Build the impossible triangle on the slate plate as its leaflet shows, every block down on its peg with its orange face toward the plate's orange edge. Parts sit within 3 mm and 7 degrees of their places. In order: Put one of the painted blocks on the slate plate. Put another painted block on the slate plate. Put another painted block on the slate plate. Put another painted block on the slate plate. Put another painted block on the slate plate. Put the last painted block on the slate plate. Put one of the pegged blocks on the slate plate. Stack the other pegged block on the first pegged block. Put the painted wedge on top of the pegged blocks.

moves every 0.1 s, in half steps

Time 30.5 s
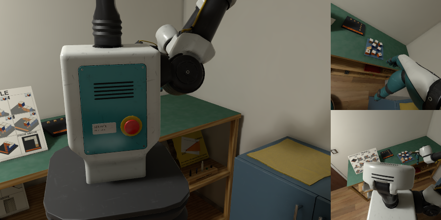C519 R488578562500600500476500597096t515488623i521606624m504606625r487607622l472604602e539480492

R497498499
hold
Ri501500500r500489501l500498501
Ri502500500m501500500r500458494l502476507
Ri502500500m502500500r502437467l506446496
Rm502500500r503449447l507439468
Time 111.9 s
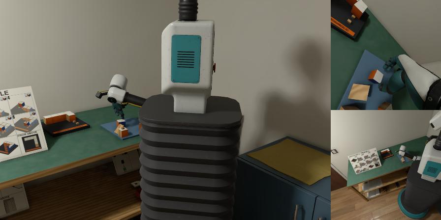C519 R441639645522597510461500592047t515516624i524578626m507578626r490541566l479540559e514615597

hold
hold
hold
R500508496
R500520496
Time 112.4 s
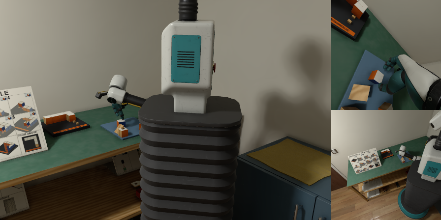C519 R440640645522597510461500592047t515516624i524578626m507578626r490541566l479540559e514615597

R500530496
R499532498
R499530498
R501526497
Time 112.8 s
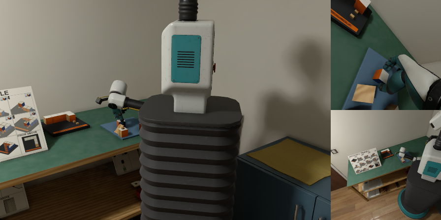C519 R440647645522597510461500592047t515516624i524578626m507578626r490541566l479540559e515615595

R501518497
R501512497
R499502498500500500500
hold
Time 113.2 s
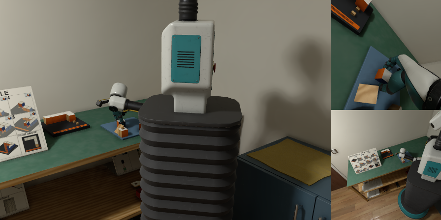C519 R441649645522597509461500592047t515516624i524578626m507578626r490541566l479540559e515615594

hold
Rt500506500i500493500m500493500
R499498498t500512500i500487500m500487500
Rt500512500i500487500m500487500
Rt500510500i500493500m500494500
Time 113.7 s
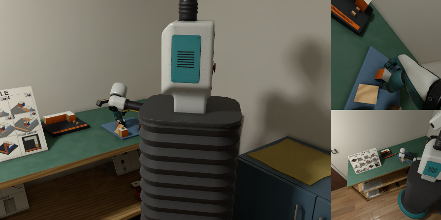C519 R440649645522597510461500592032t515522625i524569626m507569626r490541566l479540559e515615594

Rt501506498i499497498m499498498r500500499
Rt502513497i499495498m499495497r500500497l500500498
R499496498t502519494i499491497m499492496
R499482498t502518495i499491498r500500497l500500497
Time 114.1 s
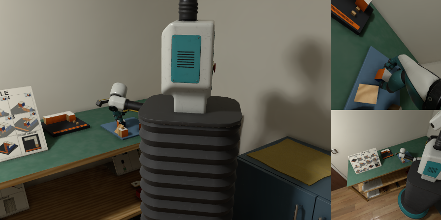C519 R441649645523597509461500592031t515523625i524569626m506569625r490541564l479540558e515615594

R497462499500498500500t502519495i499489497m500490497r500500497
R491440500500494500500l501501498
R481428502500486500500m500491497r500500497l501501498
R461444507500468500500
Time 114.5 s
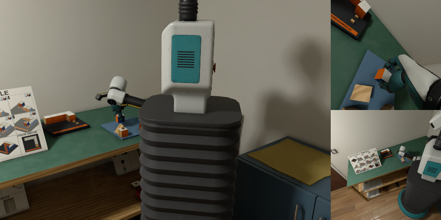C519 R439640645522597510457500590031t515523624i524568625m506569625r490541561l479540555e513615597

R441470509499450498500t501518496i499490498r500500497l500500498
R428490511499440498500
R424494512500438500500r499501497l500500498
R426496511500438500500
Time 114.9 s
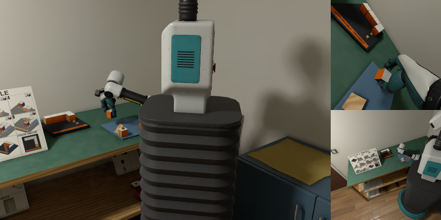C519 R426636648518597517428501569031t515523624i524568626m506569625r490541558l479541553e509613602

R426494511499438503500
R426494511499438503500r500501499l500501499
R427494513499438503500
R426494511500438500500
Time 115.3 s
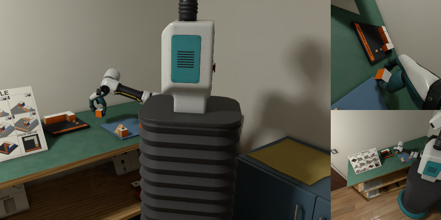C519 R412636651510597522406502534031t515523624i524568626m507569625r490542556l478541551e503609609

R426494511500438500500r500502499
R426494511498438501500
R429494512499438503500
R430494514498438501500
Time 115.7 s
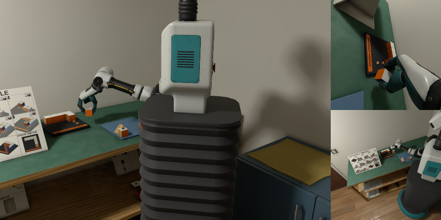C519 R397635653501597524400502493031t515523624i524568626m506569625r490543556l478542551e492603615

R431494513500438500500
R433494513499438503500
R439494510499442503500
R451494509499452503500
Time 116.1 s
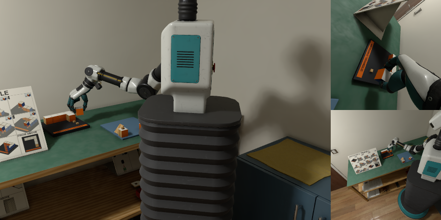C519 R384635656491597522411502455031t515523624i524568626m506569625r490543556l478542551e477593619

R462492504501462502500
R478494499501474502500
R488492497501484502500
R497494497501492502500
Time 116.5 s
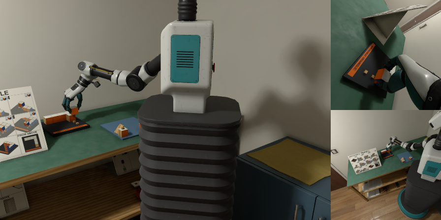C519 R377635657486597519422501438031t515523624i524568626m506569625r490543556l478542551e467584620

R499494498
hold
hold
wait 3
Rt502519495i498490497
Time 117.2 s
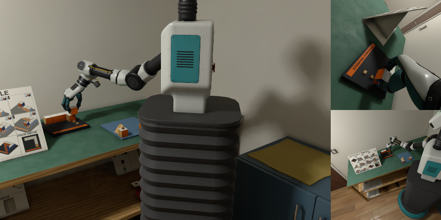C519 R377635657485597519422501437031t515523624i524568626m506569625r490543556l478542551e466584620

hold
R505496498
hold
hold
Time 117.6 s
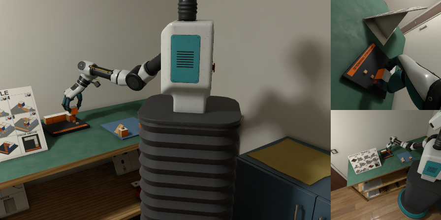C519 R377635657485597519422501437031t515523624i523568625m506569625r490543556l478542551e467584620

hold
hold
hold
R503494497
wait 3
R503504492498500501500
R506514489497500499500
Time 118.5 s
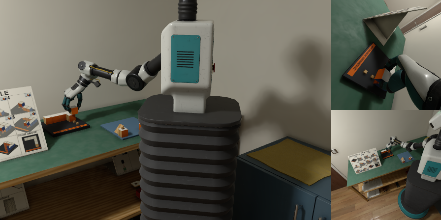C519 R377635657485597519422500437031t515523624i523568625m506569625r490543556l478542551e467584620

R506524489
R504528494
R499526498
R498522501
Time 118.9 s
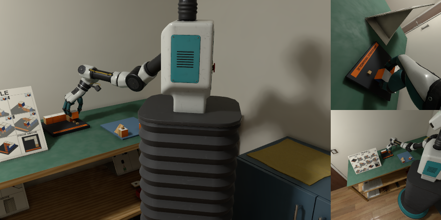C519 R378641656486597518422500437031t515523624i523568625m506569625r490543556l478542551e466584619

R500516500
R504512498
R503508497
R503506497
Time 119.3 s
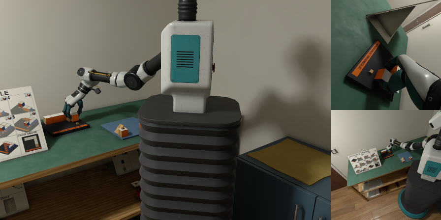C519 R378644656486597518422500437031t515523624i523568625m506569625r490543556l478542551e465583618

R501506497
R501506497
R503508497
R503506497
